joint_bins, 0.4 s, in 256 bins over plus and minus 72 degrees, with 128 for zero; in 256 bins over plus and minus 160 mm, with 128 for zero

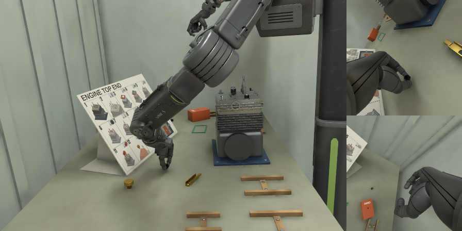R joints 115 77 -112 134 63 -68 63, 450 -265 1138, 0 0 -100, 100 0 0, 14, tips 14 20 91, 14 57 92, 5 37 62, -8 34 56, -18 32 50. L joints 18 55 -55 79 104 -49 -103, 370 290 763, 9 -1 -100, 6 100 0, 2, tips 13 -30 104, 13 -51 105, 6 -38 52, -9 -35 47, -18 -35 43. Torso joints 835. Base. Camera -69 1075 1184, 43 -86 -27, -90 -43 -8

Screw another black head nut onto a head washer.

128 128 128 128 128 128 128 46 128 128 128 128 128 128 128 128 128 128 128 128 128 128 128 143 117 116 106 132 102 139 0 128 128 128 128 128 128 128 128 128 128 127 128 128 128 128 127 128 128 128
